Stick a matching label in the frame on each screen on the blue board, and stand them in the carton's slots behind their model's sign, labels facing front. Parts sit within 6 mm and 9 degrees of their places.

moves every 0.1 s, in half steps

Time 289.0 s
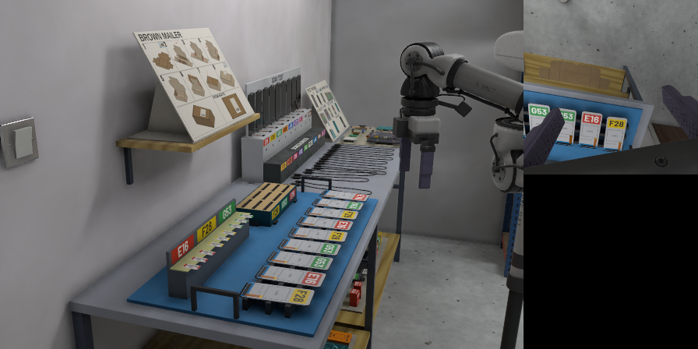C516 R576580514500600501507501400110e643550461

hold
R500506500
R500520500e500520500
R500536500e500536500
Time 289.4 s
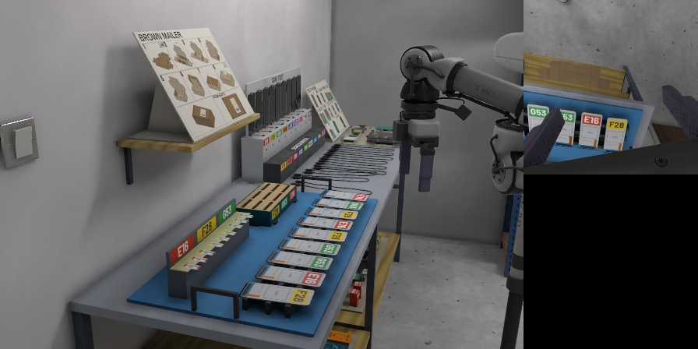C516 R576583514500600501507501400110e643552461

R500544500e500546500
R500538500e500540500
R500526500e500528500
hold
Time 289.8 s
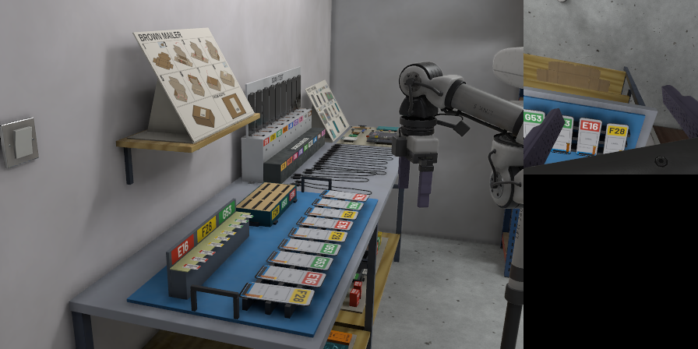C516 R576589514500600501507501400110e643560461

hold
hold
hold
R491504502501498502460
R480510507505494503460
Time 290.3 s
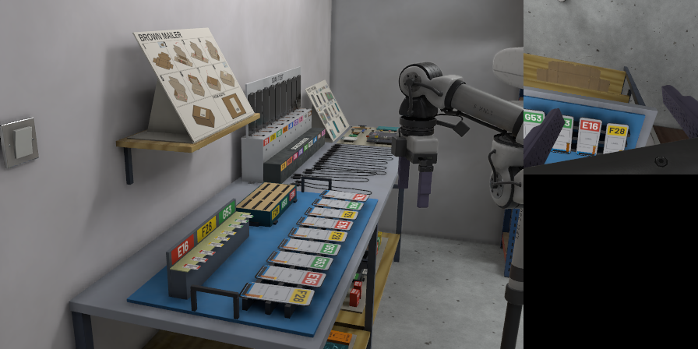C516 R575589514499600501507501400110e643560461

R461518513512486508460
R443526520517480514460
R421534528523474517460
R404540533527468522460e468532493
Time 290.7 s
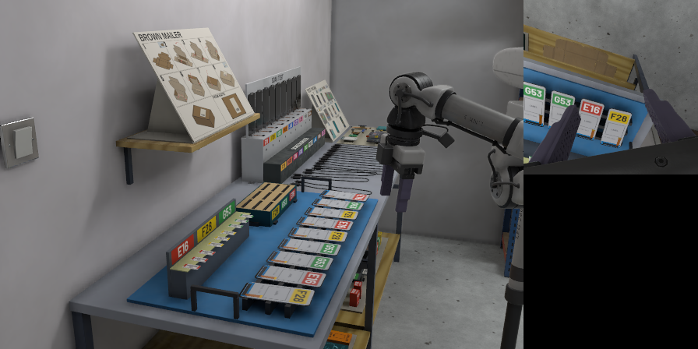C516 R564594518491599512519513403070e638564460

R394544536530464522460
R391546536531462523467
R391546539532464525500
R390546538531464526500
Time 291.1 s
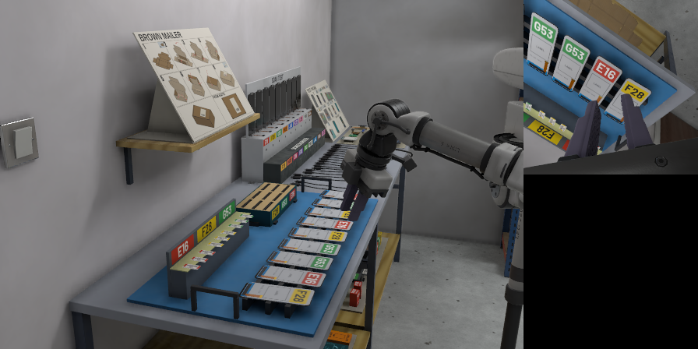C516 R543604525471592527539537416024e631573459

R390546538529464525500
R390546538528464523500
R390546538528466523500
R390546538528466523500
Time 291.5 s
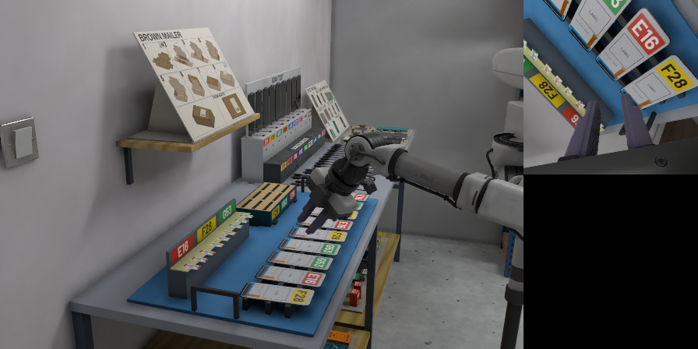C516 R520613533450579534550559436024e621582459

R391546539528466523500
R389546540527468522500
R391546539527468522500
R391546536527468522500
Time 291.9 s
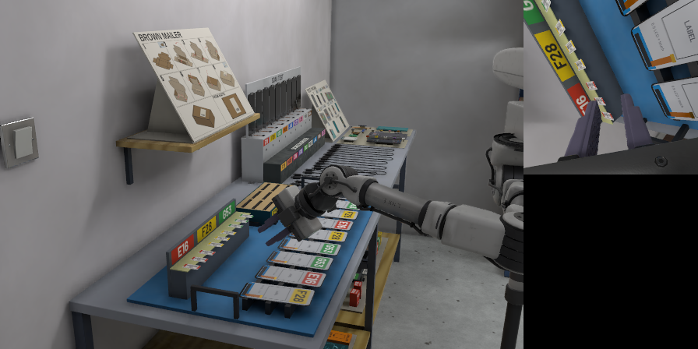C516 R498623541432564535552576461024e608593463

R398544533524472519500
R408540532519476516500
R423534527513482512500
R437530523508488509500
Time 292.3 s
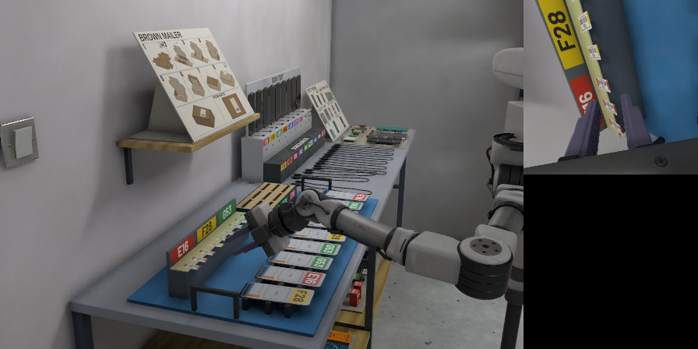C516 R480631548420552531548585481024e596608472

R454524514504494505500
R468516509
R484508503
hold
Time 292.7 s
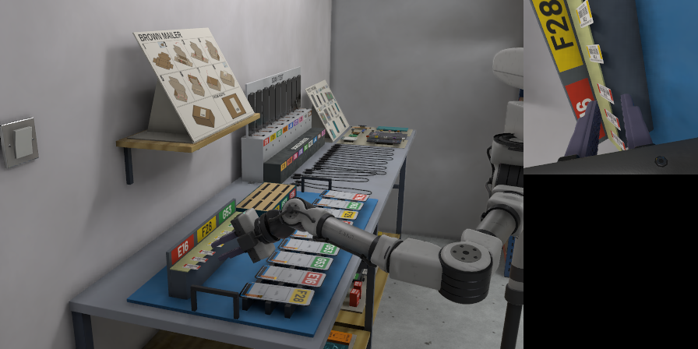C516 R473635550419550530547587483024e591612476

R499500498
hold
R498500501
R493504504
R485506510
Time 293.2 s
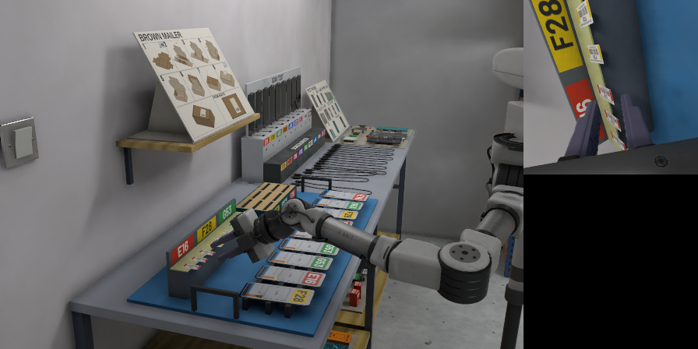C516 R472635550419550530547587483024e590612477

R479508513
R481506514501500502476
R488504508
hold
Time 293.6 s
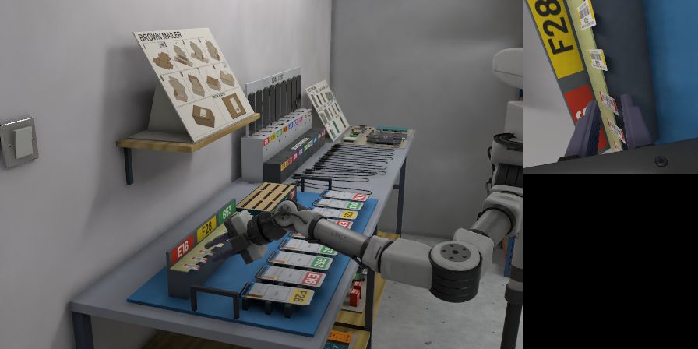C516 R469637553418550530547587484024e587613479

hold
hold
hold
hold
hold
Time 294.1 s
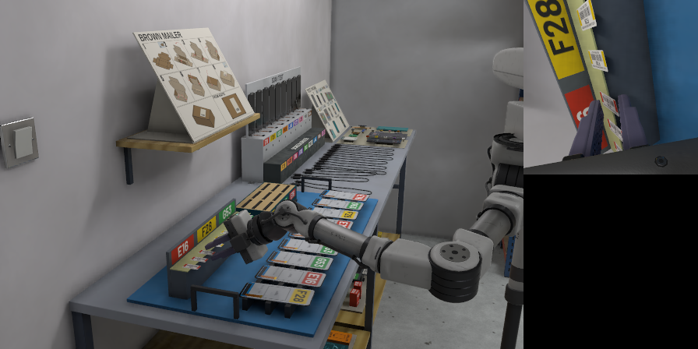C516 R469637553418549530547587484012e587613479

hold
hold
hold
R497492500
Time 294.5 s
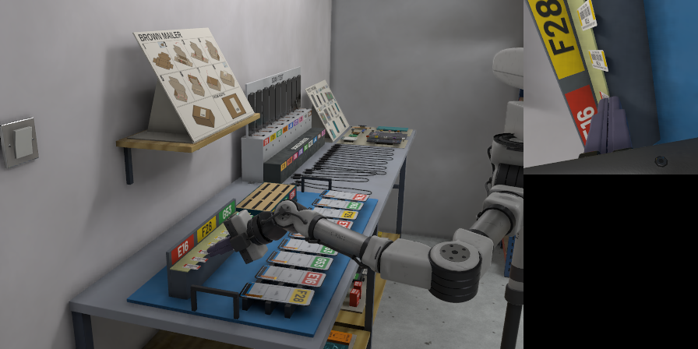C516 R469637553418549530547587484000e587613479

R496482501500500497500
R498470501499500496500
R504466499499500493500
R522468494494496484500
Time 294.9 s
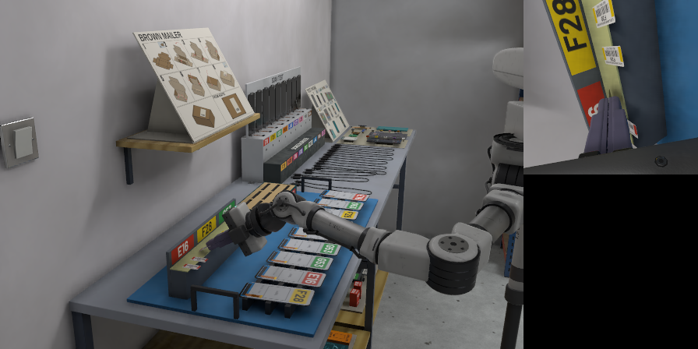C516 R468632553420552529549586483000e586608479

R541472496492492475500
R558480518492488470500
R568488547494482468500
R574496582495478470500
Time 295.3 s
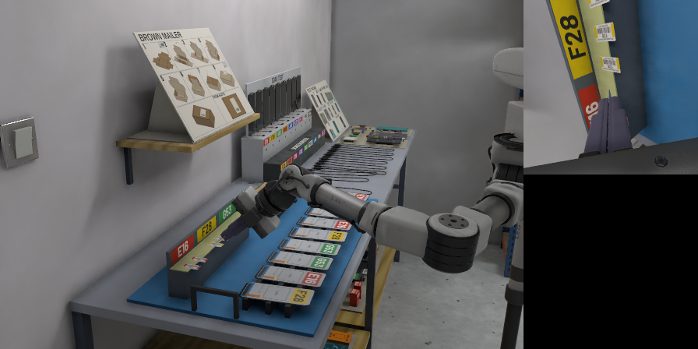C516 R479627556429568520566574484000e583597480

R575502602496476471500
R577506610498474473500
R576506612498474473500
R576504612499472474500e438480593
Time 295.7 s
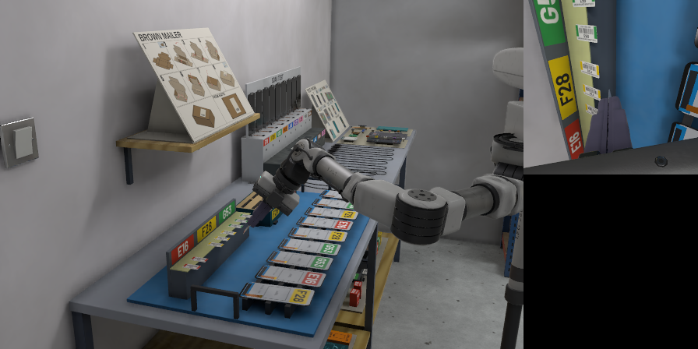C516 R492628574439579509579561494000e571590494

R576504612500472476500e442484604
R577504610502472477500e449490606
R577504610501470480500e455488610
R577504610501470483500e462494612
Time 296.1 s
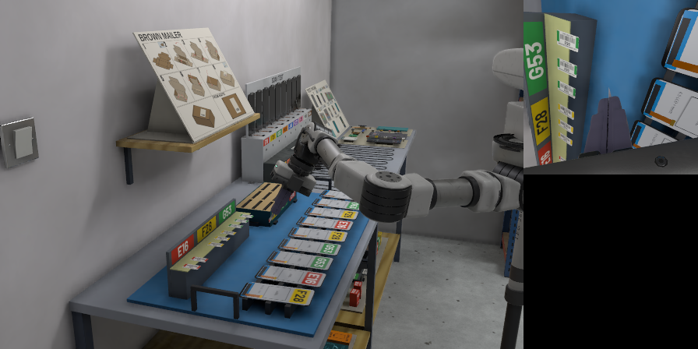C516 R510629600454589497588546513000e561587515

R576506612503468485500e470482618
R574504610504468486500e482456616
R576504609504466489500e492446618
R577504610503466492500e502448618
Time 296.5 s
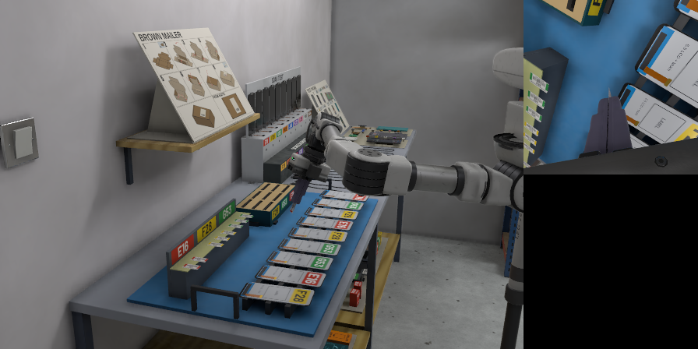C516 R525630622465593489587537534000e556580539

R576504612503466492500e508464623
R576502612505464493500e516476622
R577504610505464493500e524478619
R577504610505464493500e531488618
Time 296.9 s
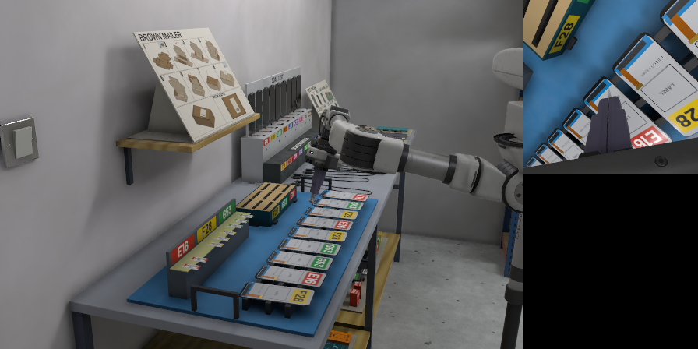C516 R541631645473595483577532555000e559574564

R576502609506464495500
R576504609506462495500
R576506609505464493500
R573506606505466493500
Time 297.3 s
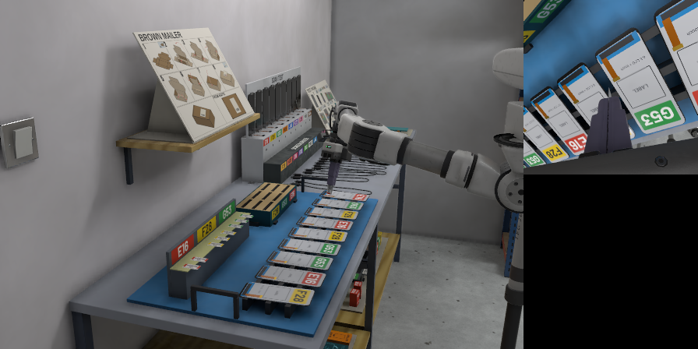C516 R556632667482596480561527575000e568575589

R570506598505466496500
R555514579503470497500
R540522558503474497500
R520526533502480499500
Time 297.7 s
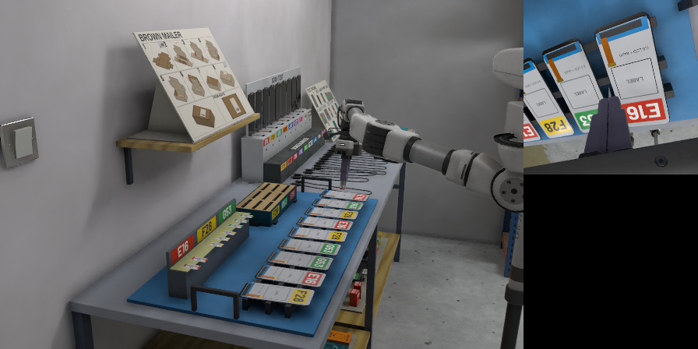C516 R567635684489597478544525587000e580579606

R509526513502486499500
R500516503
R500506500501498502500
hold
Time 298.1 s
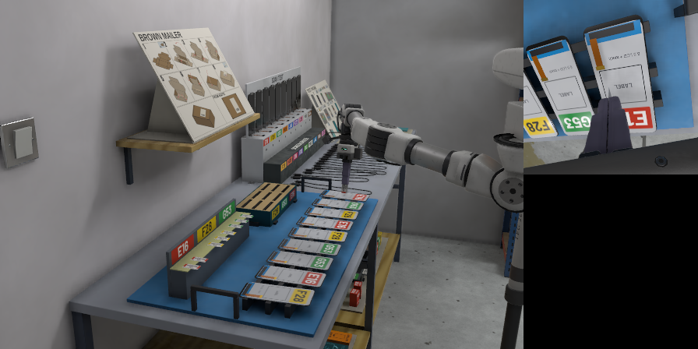C516 R569638685491597478538524589000e581581608

R500500500500500500500
hold
hold
R496506498
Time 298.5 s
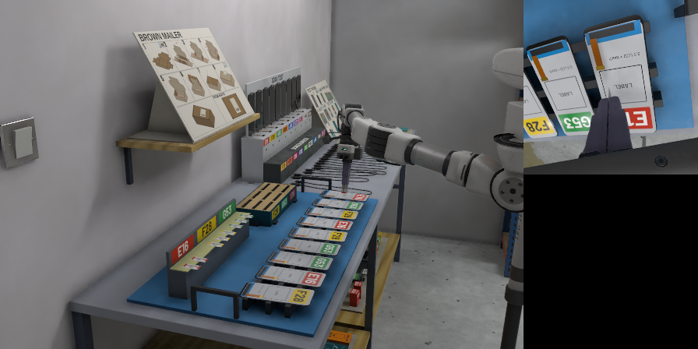C516 R568638685491597478538524589000e581581608

R493514498
R494520500503500497500
R501520507507500496500
R503518513518500493500
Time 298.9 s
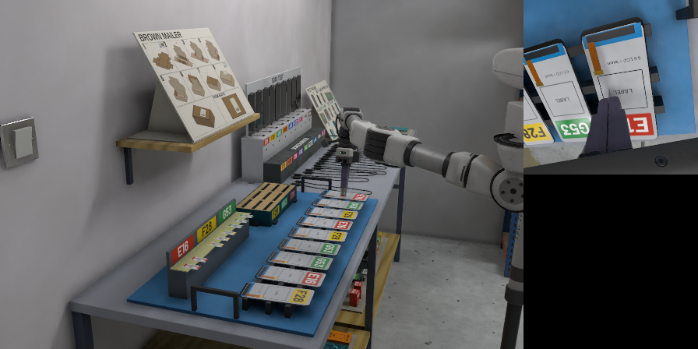C516 R568641685492597479538522590000e580583607

R506520516529500488500
R503522513538500483500
R504522510542500482500
R502516506538500483500
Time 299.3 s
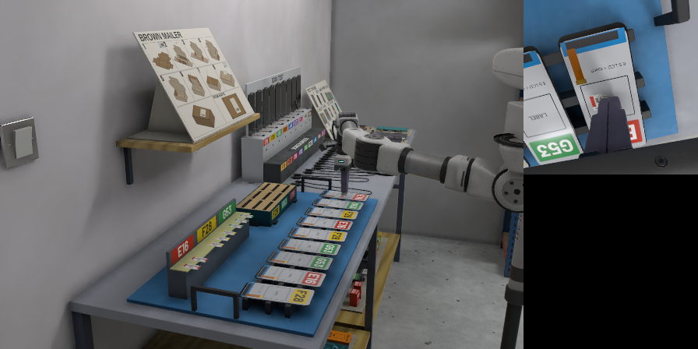C516 R569645689502600504539495592000e570587596

R503514503531500487500
R501512502518500493500
R501514502507500496516
hold
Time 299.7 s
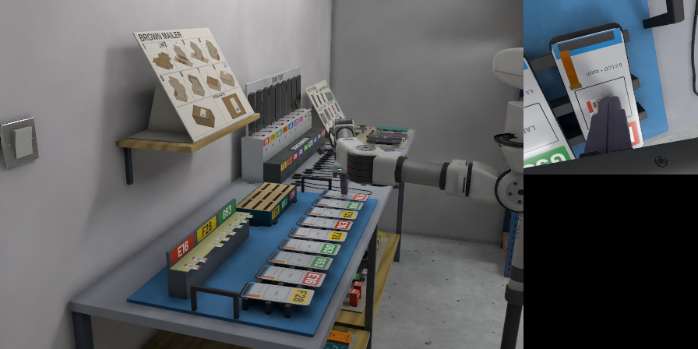C516 R569647689508598519538479590000e565592587

R503510503
R502508506
R505506509
R504504507
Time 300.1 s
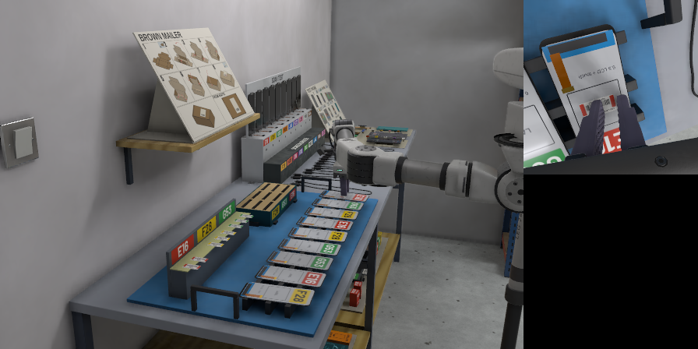C516 R570647690509598519538479590016e566592588

R504504507
R501498504493500504500
R499494498485500507500
R495494488477500510500
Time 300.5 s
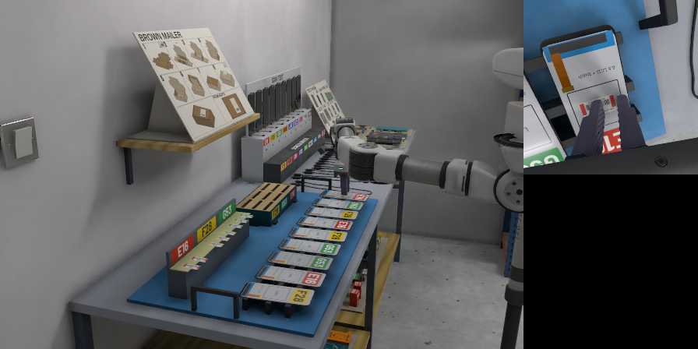C516 R570647691506599514539484591016e568590592

R491500481472500511500
R493510485478500508500
R496514493488500505500
R499512496
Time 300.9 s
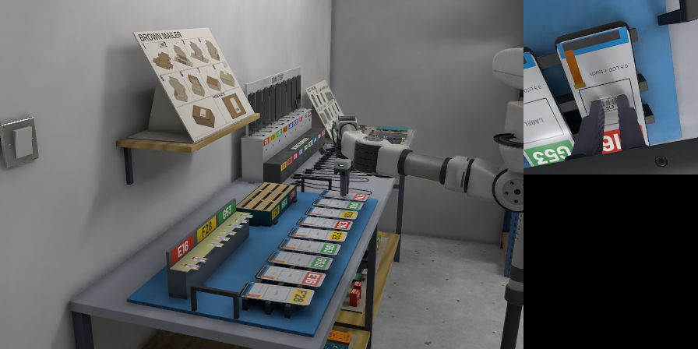C516 R569648688501600500539500592016e571588597

R499504498
R499496498
R500488500501500502500
R507482496502500506500
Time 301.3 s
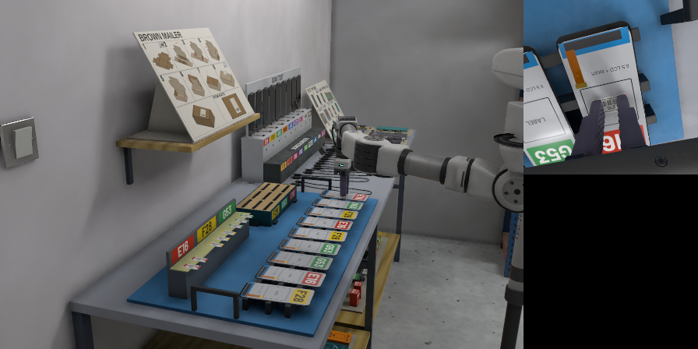C516 R569647688500600500539500592016e571587597

R518482493505500512540
R529486488508500522540
R541488483512500529540
R547492481515500535540
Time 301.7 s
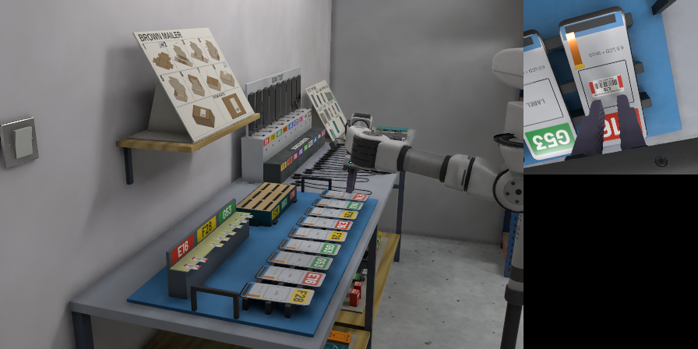C516 R574644686486599506539500592016e569583593

R544498480517500538540e493476482
R541504483517500538540
R537508484515500535536
R528506489509500526500
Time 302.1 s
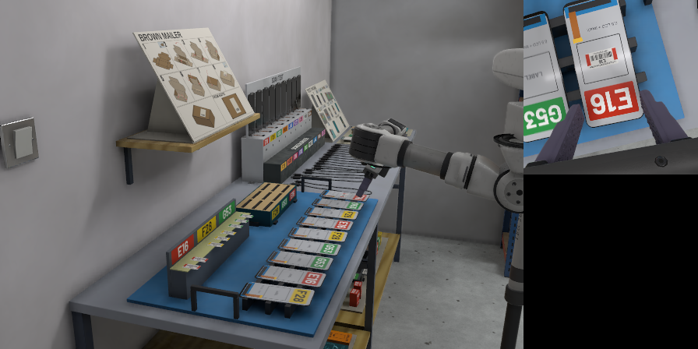C516 R583644682461591517539500592070e568578590

R518504493506500516500
R507502496504500507500
hold
hold
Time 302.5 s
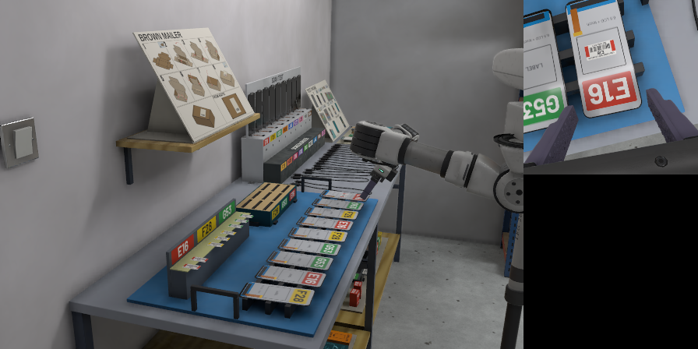C516 R585645681455587520540500592078e569577591

hold
R496506501
R493514504500498500500
R488520505
R488522505
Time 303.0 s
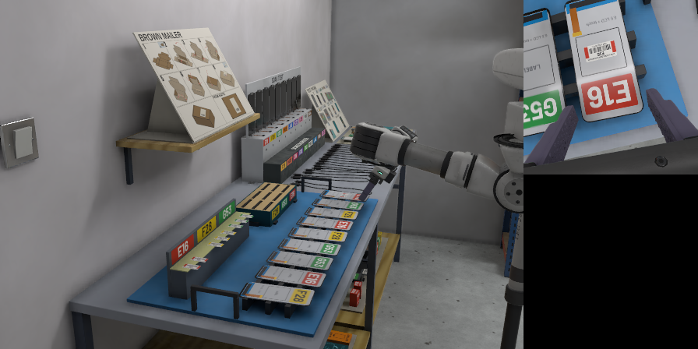C516 R584647681455587519539500592078e569578592

R490520504
R493516504500500500492
R495510504
hold
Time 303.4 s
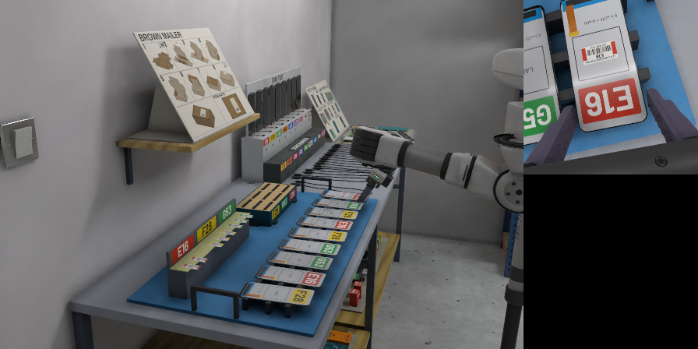C516 R582650682455587519539500592075e569580592

hold
R499498498500500500497
R499488498498502501500
R500472500496504501500
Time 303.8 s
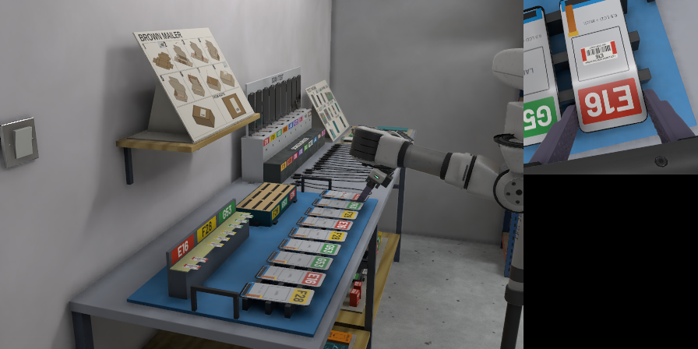C516 R582650682454587519539500592071e569579592

R498452501493508504500
R494438502488514505500
R486436502477526510500
R477438501465536515500
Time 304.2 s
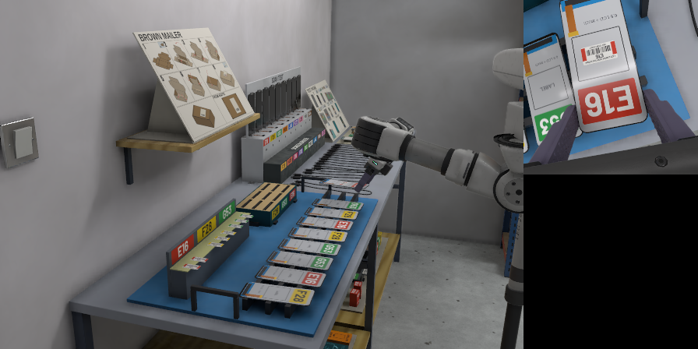C516 R580639682453587516548510587071e570573592

R470442505456546517500
R467446505452550518500
R464448505450552519500
R463450506450554522500
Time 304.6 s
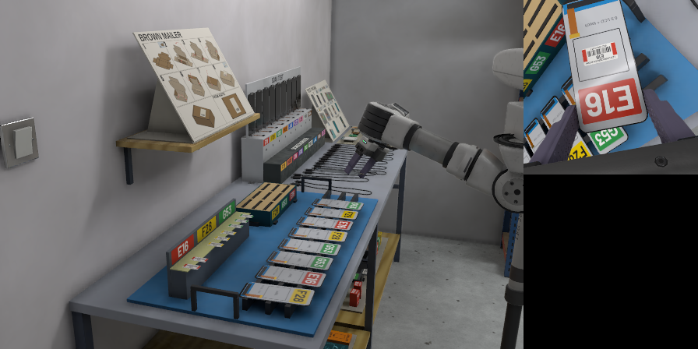C516 R574628683446584505570542558071e576565596

R458450507450554522500
R453452507449554520500
R450454509450554519500
R443458510450554519500
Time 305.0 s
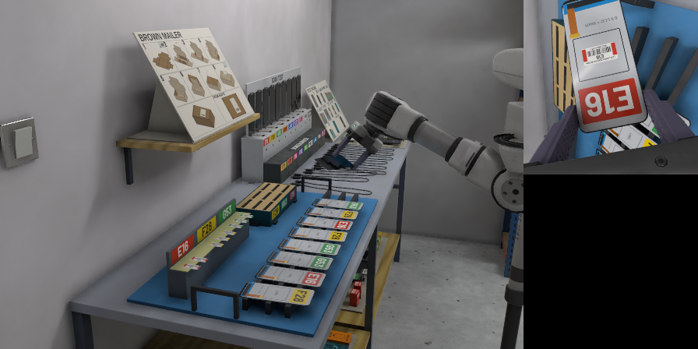C516 R564618685435576500576564509071e580559598

R438462511450554519500e501498502
R435464514449554520500e497504500
R429468516449554520500e493508495
R425470517452554521500e491506492
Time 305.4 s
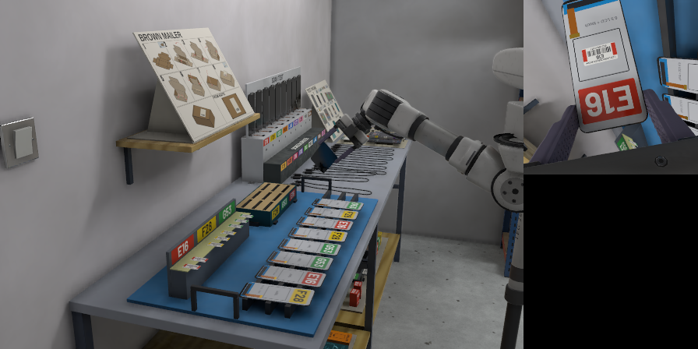C516 R553611687427568500564569465071e580559598

R422474517450554519500e484514488
R419476517449554520500e481516484
R417478517449554520500
R416480520452554521500
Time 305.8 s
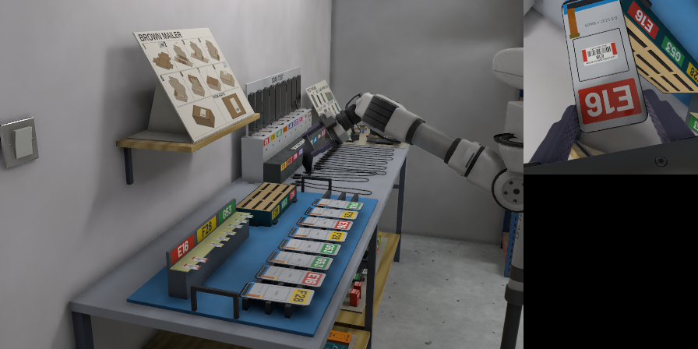C516 R535606691419558509528552419071e577561596

R411482519452554521500
R408488522450554519500
R408496522450552519500
R411504522455548518500
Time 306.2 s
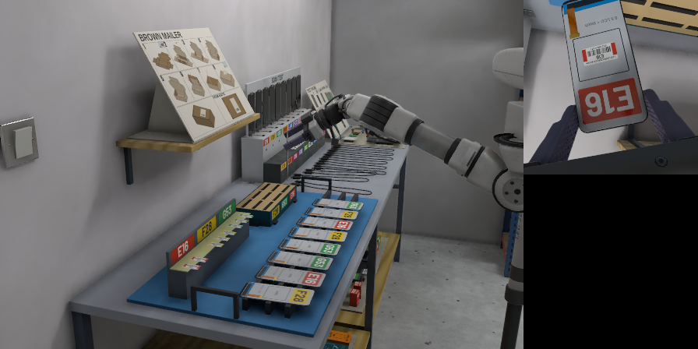C516 R518604695417553519494526404071e575562594

R421510521465540515500
R434514518475530511500
R454516514484518506500
R471516509493510504500
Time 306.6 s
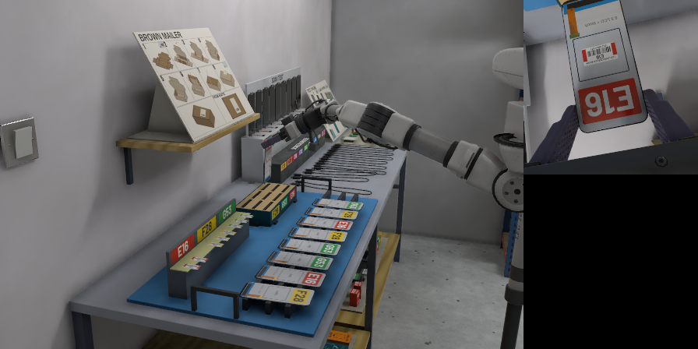C516 R502606699418550528467500406071e574566595

R488510505
R496504501
hold
hold
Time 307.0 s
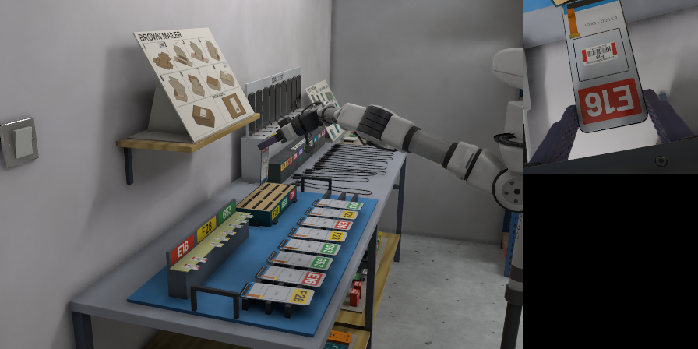C516 R500607699419550530465499406071e574568596

R501508502499500496500
R501516502496500493500
R500526500
R500532500
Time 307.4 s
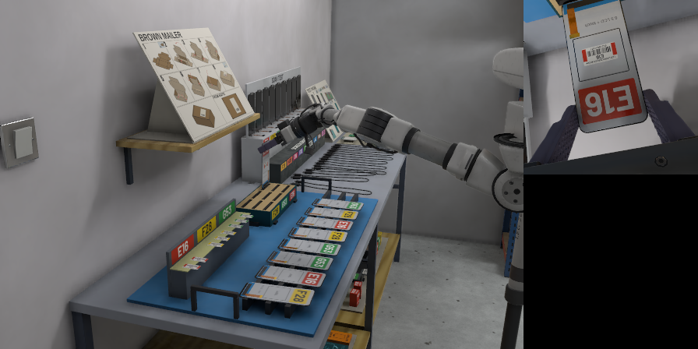C516 R501611699420553529465499406071e574569596

R500536500
R500536500
R500534500
R500530500
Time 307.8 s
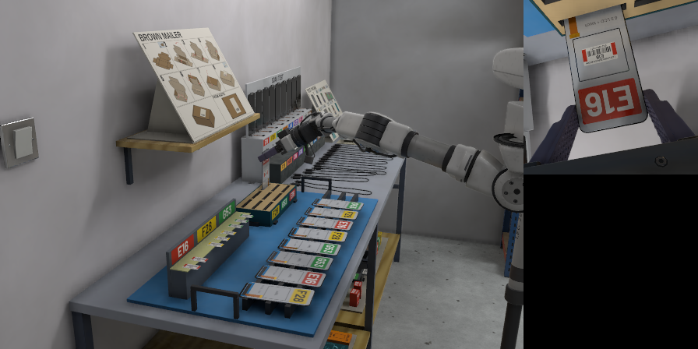C516 R501618699420553529465499406071e573572597

R500524500
R500518500
R500510500
hold
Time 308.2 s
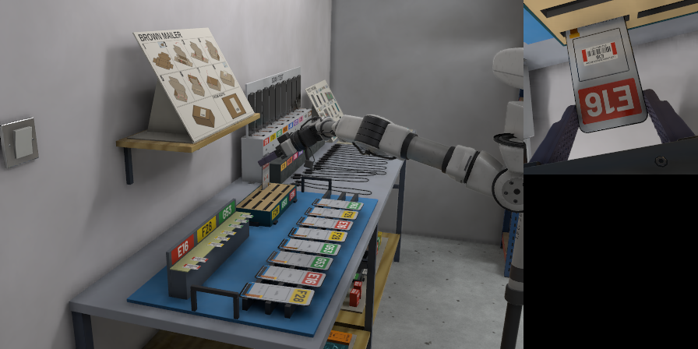C516 R501622699420553529465499406071e573574597

hold
R500502500499500498505
hold
hold
hold
